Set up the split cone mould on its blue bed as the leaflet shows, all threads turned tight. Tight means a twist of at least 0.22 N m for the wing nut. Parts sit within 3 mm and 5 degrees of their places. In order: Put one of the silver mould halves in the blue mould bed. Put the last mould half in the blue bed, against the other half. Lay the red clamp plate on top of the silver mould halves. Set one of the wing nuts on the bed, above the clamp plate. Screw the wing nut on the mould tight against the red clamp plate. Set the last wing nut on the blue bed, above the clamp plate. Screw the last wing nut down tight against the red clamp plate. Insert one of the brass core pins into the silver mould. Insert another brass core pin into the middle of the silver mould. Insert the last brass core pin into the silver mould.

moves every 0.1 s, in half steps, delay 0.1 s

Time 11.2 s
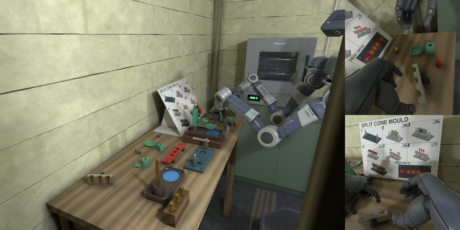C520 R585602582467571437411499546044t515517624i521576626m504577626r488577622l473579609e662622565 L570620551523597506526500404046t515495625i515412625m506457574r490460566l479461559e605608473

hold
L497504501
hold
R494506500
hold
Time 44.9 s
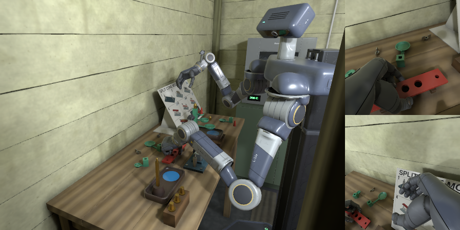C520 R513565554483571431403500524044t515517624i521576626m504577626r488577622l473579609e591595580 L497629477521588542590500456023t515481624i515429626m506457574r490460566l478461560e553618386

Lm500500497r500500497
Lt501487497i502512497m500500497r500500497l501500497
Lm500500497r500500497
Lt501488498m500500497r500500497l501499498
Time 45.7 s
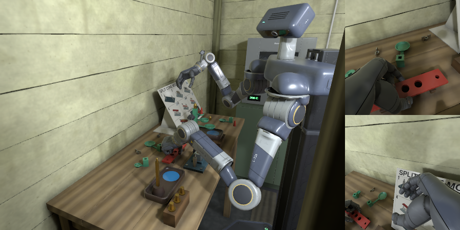C520 R513565554483571431403500524044t515517624i521576626m504577626r488577622l473579609e591595580 L497628477521588542590500456022t515480624i516430625m506456566r490460559l479461553e553618386

L522456494
L539448488m500499498r499499499l500499499
L558448485e499494487
L570456481501500498500e510498487
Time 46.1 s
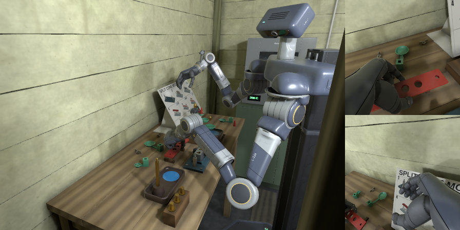C520 R513565554483571431403500524044t515517624i521576626m504577626r488577622l473579609e591595580 L501620476521588542590500456022t515480624i516430625m506456564r490459557l479459552e551616386

L576466479r500499499l500499499e517506490
L567480480
L554492485
L534500490
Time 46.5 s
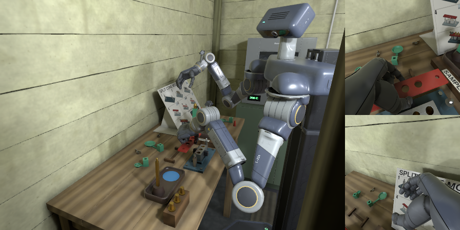C520 R513565554483571431403500523044t515517624i521576626m504577626r488577622l473579609e591595580 L516612472521588542590500457022t515480624i516430625m506455563r490458556l478458551e555618384

L518504492
L509504495
L503502497498502499500
hold
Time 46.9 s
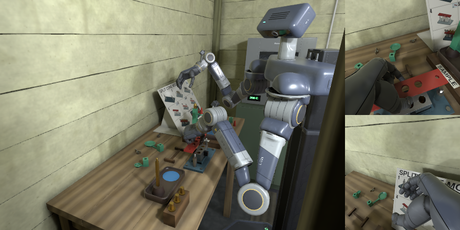C520 R514565554483571431403500523044t515517624i521576626m504577626r488577622l473579609e591595580 L521612471521588542590499456022t515480624i516430625m506455563r490458556l478458551e559619384

hold
hold
hold
L503502497
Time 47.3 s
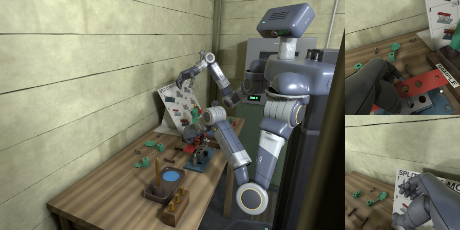C520 R513565554483571431403500524044t515517624i521576626m504577626r488577622l473579609e591595580 L521612471522588541590499456022t515480624i516430625m506455563r490458556l478458551e558619384

hold
hold
Lt503487498i501512498r500499500
hold
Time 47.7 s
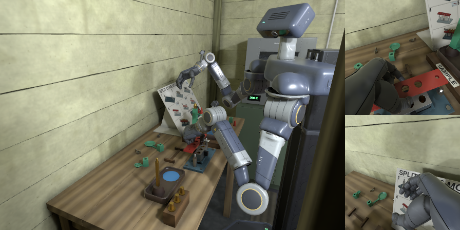C520 R513565554483571431403500524044t515517624i521576626m504577626r488577622l473579609e591595580 L521612471522588541590499456022t515480624i516430625m506455563r490458556l478458551e558619384

hold
L509502495
L517502490502498501500
L525502486t500488497
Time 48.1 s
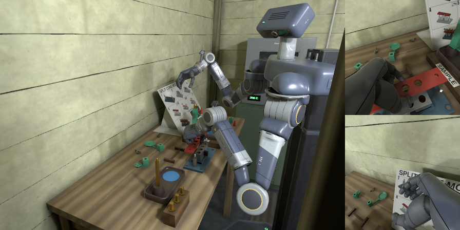C520 R513565554483571431403500524044t515517624i521576626m504577626r488577622l473579609e591595580 L522612471522588541590499456022t517479625i515429626m506455563r490457556l478458551e559619384

L530502484500498500500
L522504488
L511506494
L503506497
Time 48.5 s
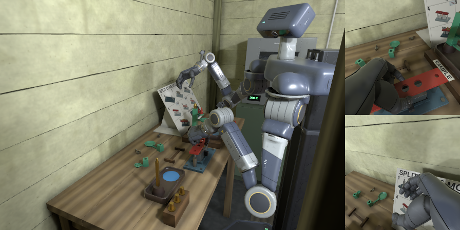C520 R514565554483571431403500523044t515517624i521576626m504577626r488577622l473579609e591595580 L527613468521588542590499457022t516479624i515429626m506455563r490457556l478458551e566622384

hold
hold
hold
L503502497
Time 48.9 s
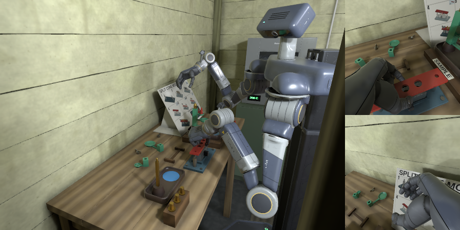C520 R513565554483571431403500524044t515517624i521576626m504577626r488577622l473579609e591595580 L527613468521588542590499457022t516479624i515429626m506455563r490457556l478458551e566623385

L504502495502504501500
hold
L502504496
L503510499e504500495
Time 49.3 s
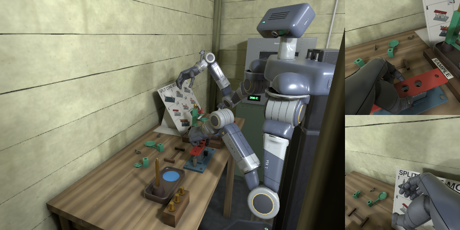C520 R514565554483571431403500524044t515517624i521576626m504577626r488577622l473579609e591595580 L527613468521588542590499456022t516479624i515429626m506455563r490457556l478458551e568623385

L503512499e510502497
L501508498
hold
hold
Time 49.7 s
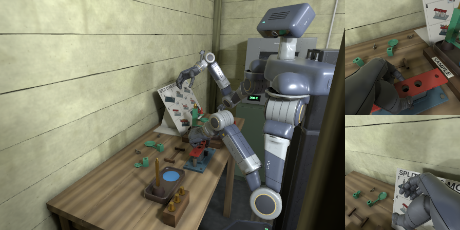C520 R513565554483571431403500524044t515517624i521576626m504577626r488577622l473579609e591595580 L527615468522588542589499455022t516479624i515429626m506455563r490457556l478458551e570623384

hold
L503506497
L503512497t500488498
L502516496
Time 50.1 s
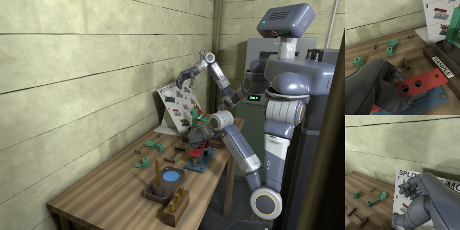C520 R513565554483571431403500524044t515517624i521576626m504577626r488577622l473579609e591595580 L527616468522588542590499455022t516479624i515429626m506455563r490457556l478458551e570624385

L502518496
L503514497
L503510499
hold
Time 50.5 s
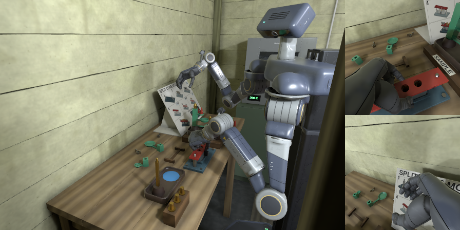C520 R514565554483571431403500524044t515517624i521576626m504577626r488577622l473579609e591595580 L527618468521588542590500456022t515479624i515429626m506455563r490457556l478458551e575625386

hold
L501504498
L501500498
hold
